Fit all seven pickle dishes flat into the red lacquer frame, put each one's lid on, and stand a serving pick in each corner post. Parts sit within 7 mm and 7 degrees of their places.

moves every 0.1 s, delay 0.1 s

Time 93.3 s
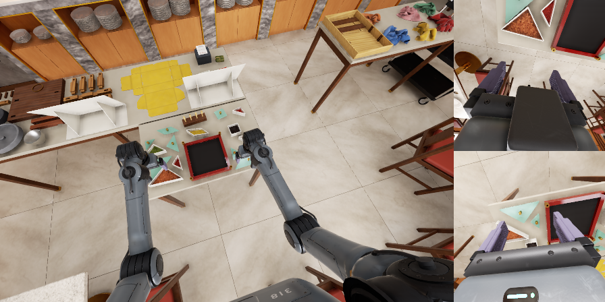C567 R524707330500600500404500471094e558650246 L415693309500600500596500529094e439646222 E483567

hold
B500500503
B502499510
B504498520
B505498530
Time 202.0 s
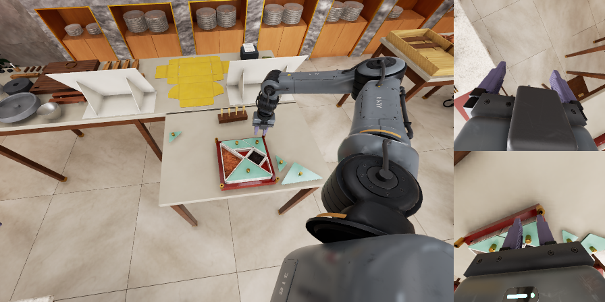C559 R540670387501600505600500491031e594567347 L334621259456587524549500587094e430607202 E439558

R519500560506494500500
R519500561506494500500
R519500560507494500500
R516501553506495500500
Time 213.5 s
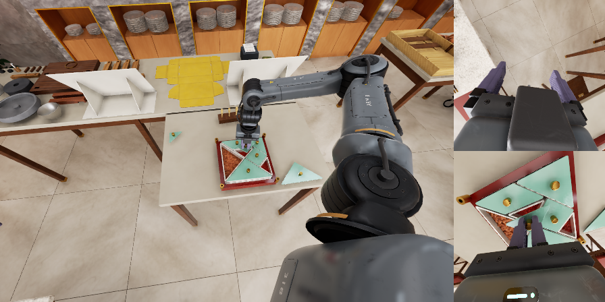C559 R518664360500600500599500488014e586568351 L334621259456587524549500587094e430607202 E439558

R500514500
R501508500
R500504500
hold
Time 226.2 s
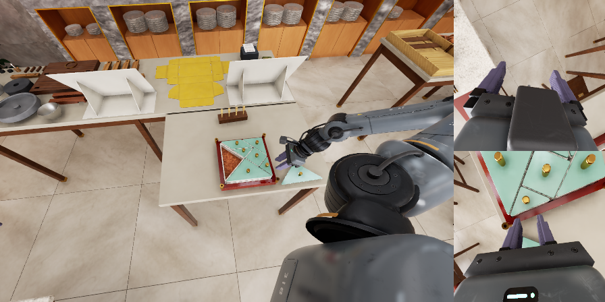C559 R558669338464593505516501599032e628551310 L334621259457587525549500587094e430607202 E439558

R563503490491532476500e496484501
R551506492491526481500e494493509
R533513495493517488500
R514520497497508495500
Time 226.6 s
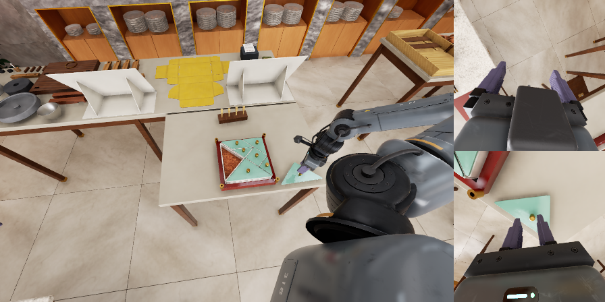C559 R583671335497600502556500583032e628544308 L334621259457587524549500587094e430607202 E439558

R504519499499502498500
R500513499
R499507500
hold
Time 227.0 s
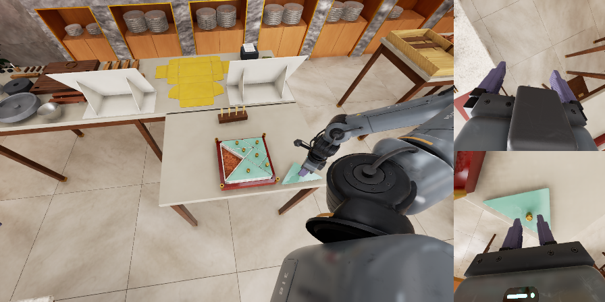C559 R585678334500600500560500580032e626548313 L334620259456587524549500587094e430607202 E439558

hold
R500500500
R500503500
R500507500
R500514500
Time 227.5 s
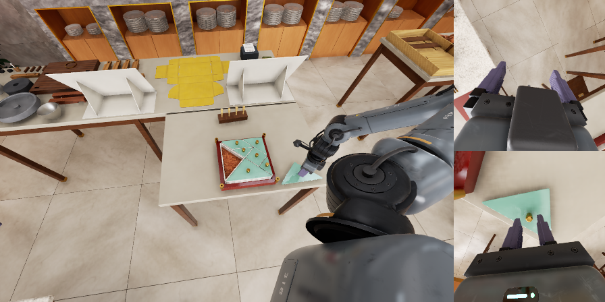C559 R585679334500600500559500580032e625549314 L334621259456587524549500587094e430607202 E439558

R500518500500500500468e497513509
R500515500
R500509500
R500504500
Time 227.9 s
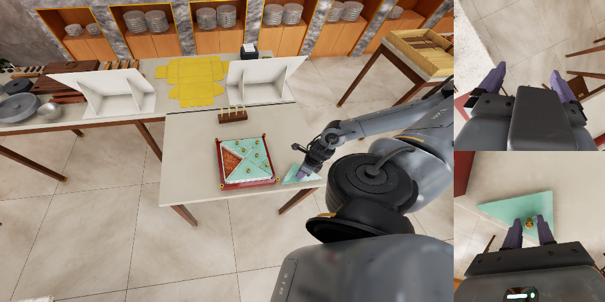C559 R585685334500600500560500580032e624553318 L334621259456587524549500587094e430607202 E439558

hold
hold
R500500500
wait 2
R500494500
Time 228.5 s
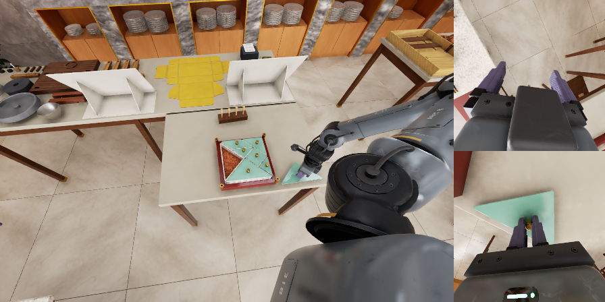C559 R585686334500600500560500580015e624554319 L334621259456587524549500587094e430607202 E439558

R500485500
R500469500
R499455500500501500500e510475473
R492453502500505500500e507478476
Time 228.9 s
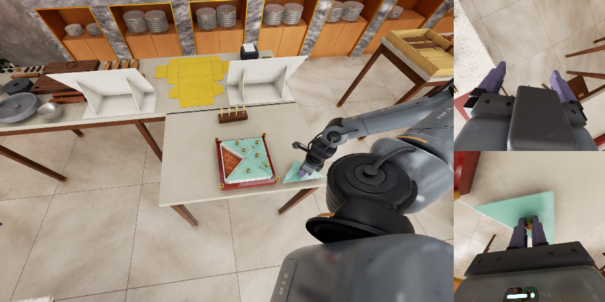C559 R585679334500600500559500580015e625549315 L334621259456587524549500587094e430607202 E439558

R482459504500510500500e501485489
R463474506500519500500e492501514
R446488509500529500500e483518538
R436497511500533500500e475528551
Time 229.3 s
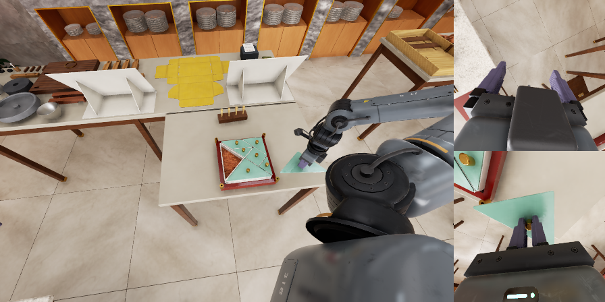C559 R576662336500600500572500569015e626543311 L334621259456587524549500587094e430607202 E439558

R434499512500535501500e466530553
R434500512500536500500e460530552
R435500511500536500500e453530548
R434500511500536500500
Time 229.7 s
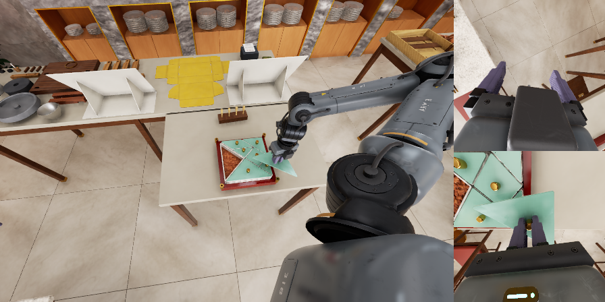C559 R548661340500600500597500524015e612556334 L334621259456587524549500587094e430607202 E439558

R435500511500536500500
R435499511501535500500
R437500510501535500500
R446503508500530501500
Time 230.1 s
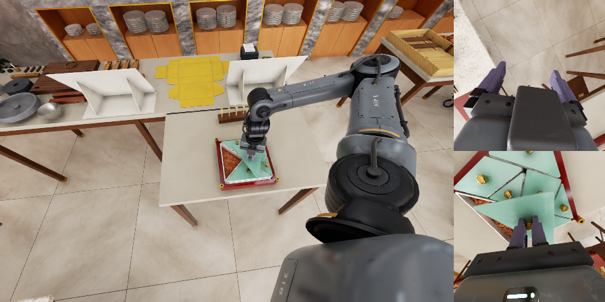C559 R516661346500600500593500464015e581570353 L334621259456587524549500587094e430607202 E439558

R458506507500523501500
R477512504500513500500
R492518502500505500500
R500516500
